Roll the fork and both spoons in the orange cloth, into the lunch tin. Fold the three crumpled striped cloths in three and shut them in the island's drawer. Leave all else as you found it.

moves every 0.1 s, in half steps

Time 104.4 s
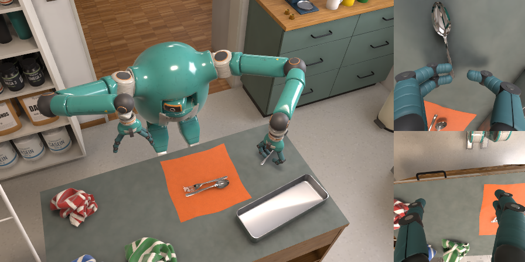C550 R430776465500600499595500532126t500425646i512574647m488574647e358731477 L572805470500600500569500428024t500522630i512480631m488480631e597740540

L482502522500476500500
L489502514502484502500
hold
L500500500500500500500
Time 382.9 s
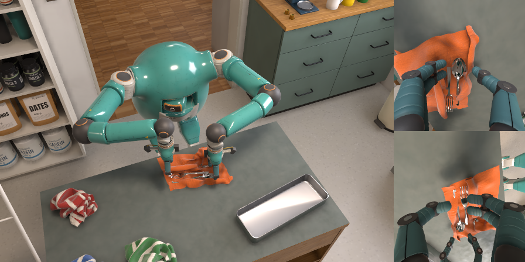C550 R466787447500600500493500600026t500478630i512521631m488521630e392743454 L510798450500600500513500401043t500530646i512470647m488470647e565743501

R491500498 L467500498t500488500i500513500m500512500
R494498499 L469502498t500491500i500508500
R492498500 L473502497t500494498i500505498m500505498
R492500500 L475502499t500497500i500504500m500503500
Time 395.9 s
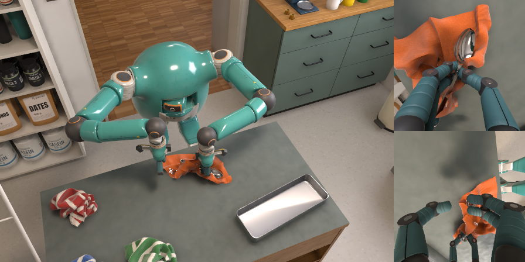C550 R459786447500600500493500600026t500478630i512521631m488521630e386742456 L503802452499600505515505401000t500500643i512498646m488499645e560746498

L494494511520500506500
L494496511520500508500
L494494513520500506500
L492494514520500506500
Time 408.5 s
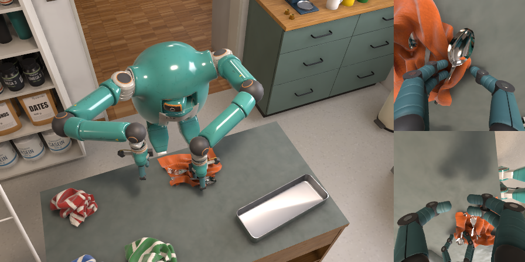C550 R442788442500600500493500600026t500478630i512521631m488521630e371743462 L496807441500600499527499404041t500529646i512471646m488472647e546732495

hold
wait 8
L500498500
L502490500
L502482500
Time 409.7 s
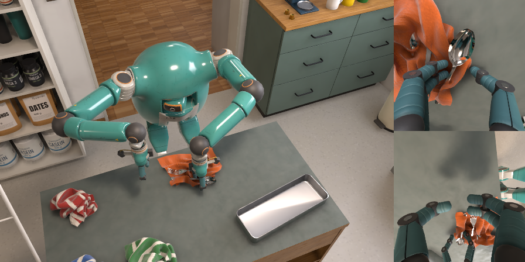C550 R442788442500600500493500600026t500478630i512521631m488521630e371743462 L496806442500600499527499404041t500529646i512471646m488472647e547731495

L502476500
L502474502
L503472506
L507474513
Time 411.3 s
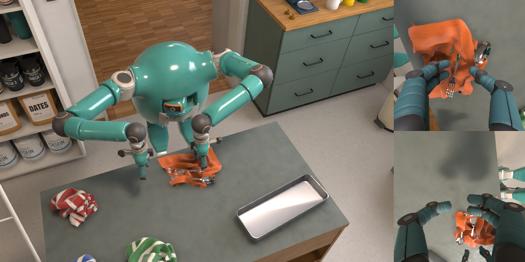C550 R442788442500600500493500600026t500478630i512521631m488521630e372743462 L496793457500600501521501402033t500526646i512477646m488475647e553720502

R500500500 L447524508500518500500t500495500i500504500m500505500
L462524505500516500500t500499500i500500501m500501500
L474522503500514502500t500494498i500505499m500505499
L484522501500510502500t500498500i500502500m500503500
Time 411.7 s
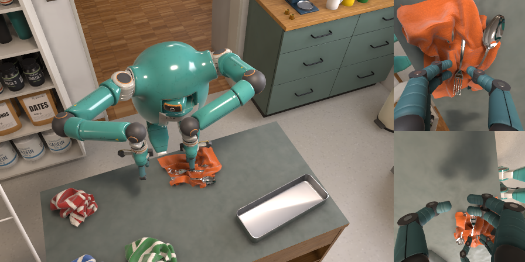C550 R442788442500600500493500600026t500478630i512521631m488521630e372743462 L487799458500600501509501400026t500522645i512480647m488478647e547723498

L490522500t500492498i500505498m500506498
L494522501500502500500t500500501i500500501m500501500
L496518501500502500500
L498510500i500498501
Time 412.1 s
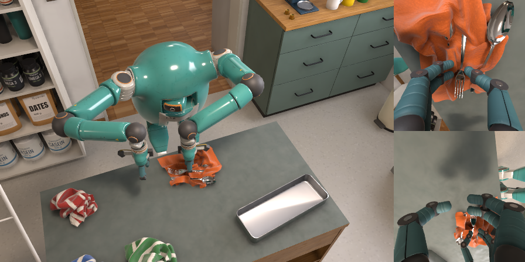C550 R442788442500600500493500600026t500478630i512521631m488521630e372743462 L485803458500600501506501400020t500519645i512481647m488482646e546726497

hold
hold
L500502500
L500504500
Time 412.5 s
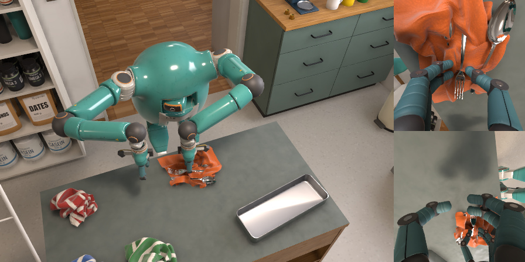C550 R442788442500600500493500600026t500478630i512521631m488521630e372743462 L485804458500600501506501400021t500520645i512481647m488481646e546726497

L500508500
L500510498
L500510498
L502510500
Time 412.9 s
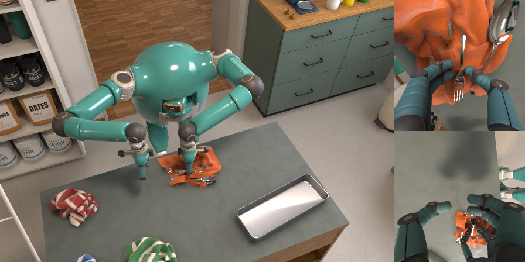C550 R442788442500600500493500600026t500478630i512521631m488521630e372743462 L485806458500600501506501400022t500520645i512481647m488481646e546727496

L502510500
L500510500
L500508500
L500506500t500501500
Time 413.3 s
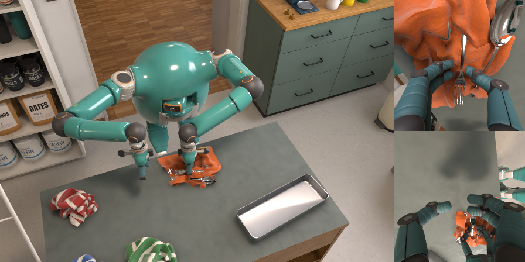C550 R442788442500600500493500600026t500478630i512521631m488521630e372743462 L485807458500600501506501400021t500520645i512481647m488482646e546728496

hold
Lm500499501
hold
hold
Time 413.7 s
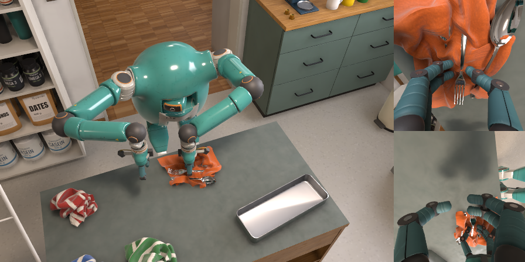C550 R442788442500600500493500600026t500478630i512521631m488521630e372743462 L485807458500600501506501400022t500520645i512481647m488482646e546728496

Lm500498501
hold
Lt500496500i500504500m500503501
Lt500495500i500505500m500504500
Li500505500m500504500
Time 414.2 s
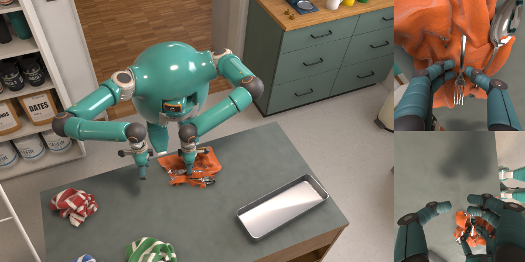C550 R442788442500600500493500600026t500478630i512521631m488521630e372743462 L485807458500600501506501400016t500518646i512484647m488484647e546728496

Lt500495500i500505500m500505500
L500504502t500495500i500505500m500505500
Lt500494500i500506500m500505500
L500502500t500499500i500506500m500506500
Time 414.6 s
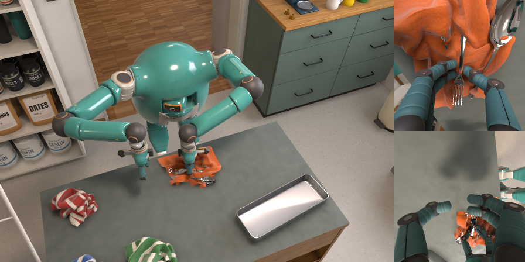C550 R442788442500600500493500600026t500478630i512521631m488521630e372743462 L485807458500600501506501400009t500515646i512488648m488488647e546728496

Li500506499m500506499
Lt500501499i500507499m500507499
Li500507499m500507499
Li500507499
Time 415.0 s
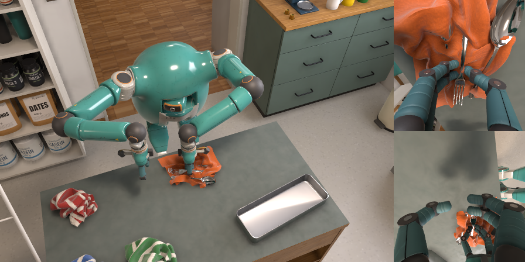C550 R442788442500600500493500600026t500478630i512521631m488521630e372743462 L485807458500600501506501400008t500517646i512492648m488492648e546728496

Li500508499m500507499
L500504498i500503499m500507499
Lt500494498i500507497m500506498
Lt500483493i500514493m500513493
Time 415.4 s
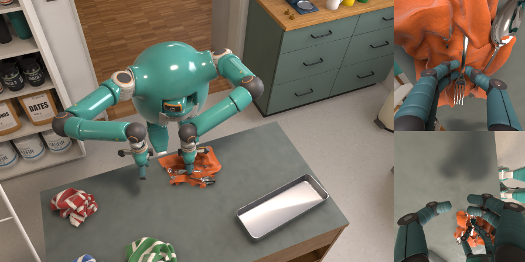C550 R442788442500600500493500600026t500478630i512521631m488521630e372743462 L485807458500600501506501400007t500518646i512493648m488494648e546728496

L502502498t500474488i500521489m500520489
Lt500472485i500524487m500522487
L500502498t500473486m500521488
Li500521489m500519490
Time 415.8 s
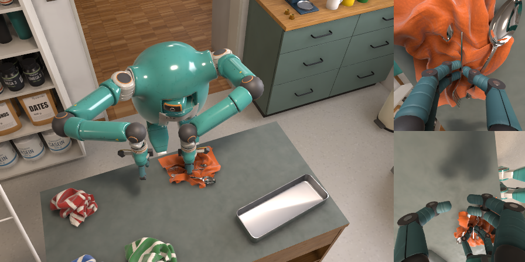C550 R442788442500600500493500600026t500478630i512521631m488521630e372743462 L485807458500600501506501400000t500513644i512496646m488497646e546728496

Li500520489
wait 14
L500500500
L500498498
L500494498
L500494500t500481491i500517491m500516492
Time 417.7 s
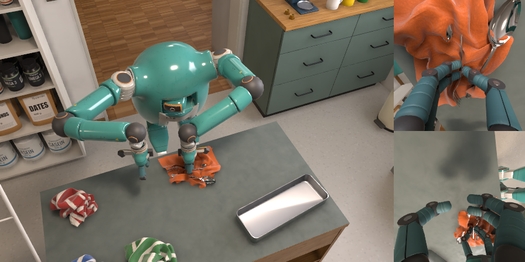C550 R442788442500600500493500600026t500478630i512521631m488521630e372743462 L485807458500600501506501400000t500513644i512496646m488497646e546728496

L500492500t500484493i500514493m500513494
L500492500t500482492i500515492m500514493
L500490498t500480490i500517491m500516492
L500490500t500477487i500519489m500518490
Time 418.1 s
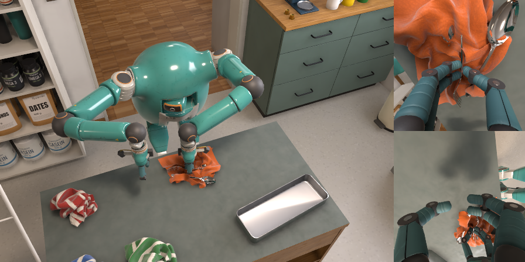C550 R442788442500600500493500600026t500478630i512521631m488521630e372743462 L485806458500600501506501400000t500514645i512496646m488497646e546727496

L500490500t500475487i500520489m500519490
L500488500
L500486498
L500486500
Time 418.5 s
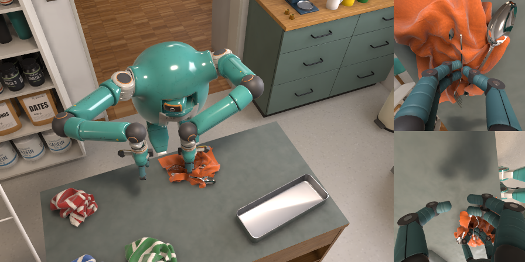C550 R442788441500600500493500600026t500478630i512521631m488521630e372743462 L485805458500600501506501400000t500514645i512496646m488498646e546727497

L498486500
L498486500t500475486i500521489
L500486500
L500484500
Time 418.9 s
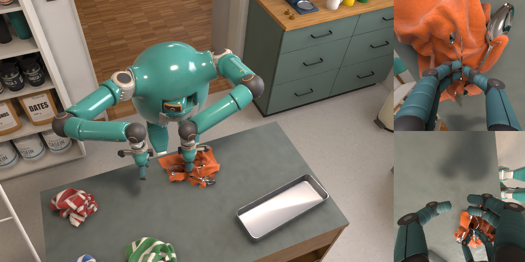C550 R442788441500600500493500600026t500478630i512521631m488521630e372743462 L486804458500600501506501400000t500514645i512497647m488498646e546726497

L498484500t500474486
L498484498
Lm500519489
hold
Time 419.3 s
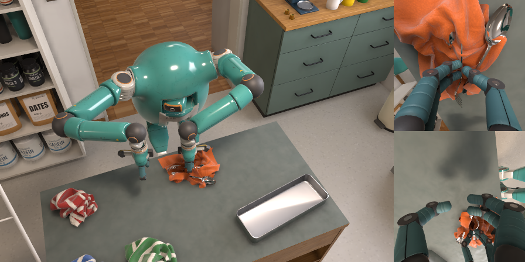C550 R442788441500600500493500600026t500478630i512521631m488521630e372743462 L485803458500600501506501400000t500514645i512496647m488498646e546726497

hold
hold
hold
Lt500472484i500523487m500520488
L498486502t500468480i500526484m500524485
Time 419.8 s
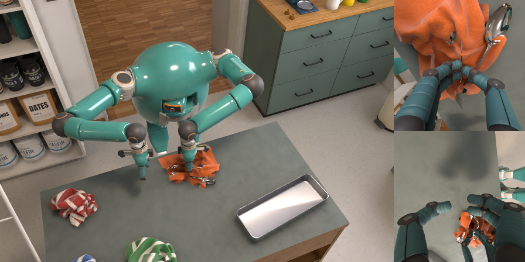C550 R442788441500600500493500600026t500478630i512521631m488521630e372743462 L485803458500600501506501400000t500514646i512497647m488498646e546726497

L498484502t500467480
L500482500t500467479i500527483
L500478500m500524485
L498476500
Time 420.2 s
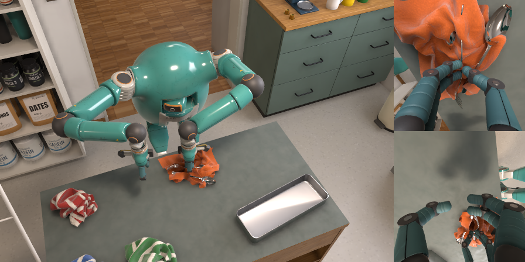C550 R442788441500600500493500600026t500478630i512521631m488521630e372743462 L485802458500600501506501400000t500515646i512498647m488499646e546725497

L498480502
L501500504t500472483i500521487m500520488
L502500502t500474486i500520489m500518490
L502496502t500471483i500522487m500521488
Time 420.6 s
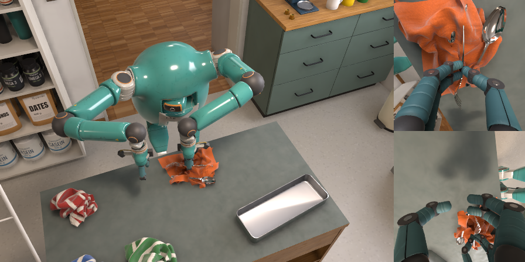C550 R442788441500600500493500600026t500478630i512521631m488521630e372743462 L485799458500600501506501400000t500513645i512499646m488500645e546724498

L500494502t500469480i500525484m500523485
L500494500
L500494500
L500494500
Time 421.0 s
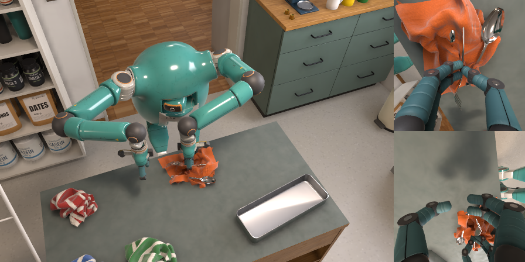C550 R442788442500600500493500600026t500478630i512521631m488521630e372743462 L485797458500600501506501400000t500512645i512499646m488500645e546723498

L500494500
L500494500
L500494500
L502494500
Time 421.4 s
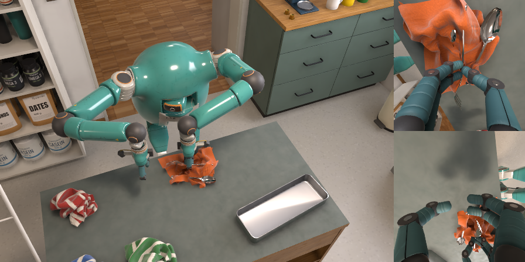C550 R442788442500600500493500600026t500478630i512521631m488521630e372743462 L485796458500600501506501400000t500512645i512499646m488500645e546723498

hold
hold
hold
R498500498 L498500500
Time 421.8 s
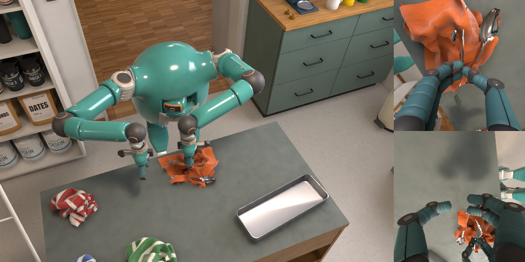C550 R442788442500600500493500600026t500478630i512521631m488521630e372743462 L485796458500600501506501400000t500512645i512499646m488500645e546723498

R493498497
R491498498 L498498500
R489498496 L496498501
R489500496 L496498499
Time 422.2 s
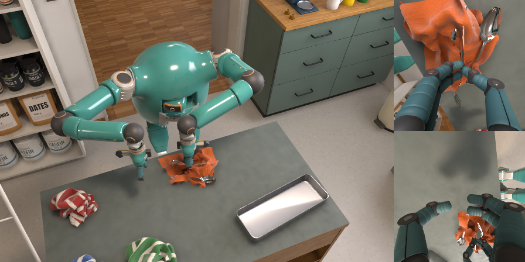C550 R440787441500600500493500600026t500478630i512521631m488521630e370743463 L485796458500600501506501400000t500512645i512499646m488500645e546723498

R489500496 L496498499
R489498496
R489498496 L496498501
R489500496 L496498501
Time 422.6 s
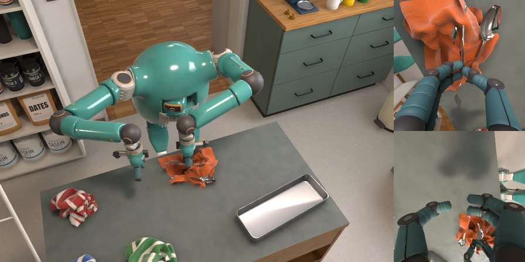C550 R438787440500600500493500600026t500478630i512521631m488521630e369743464 L484795458500600501506501400000t500512645i512499646m488500645e545723498

R489500496 L496498499
R489498496 L496498499
R489498498 L496498499
R489500498 L496498499
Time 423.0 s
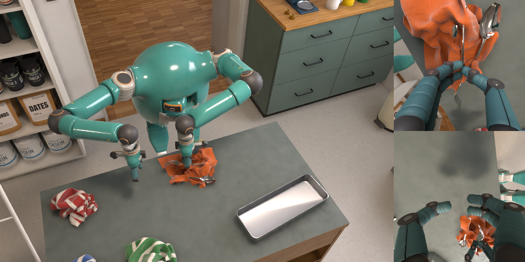C550 R436787439500600500493500600026t500478630i512521631m488521630e367743466 L483795457500600501506501400000t500512645i512499646m488500645e545723498

R489500496 L494498499
R491498496 L494498499
R489498496 L494498499
R489498496 L494500499
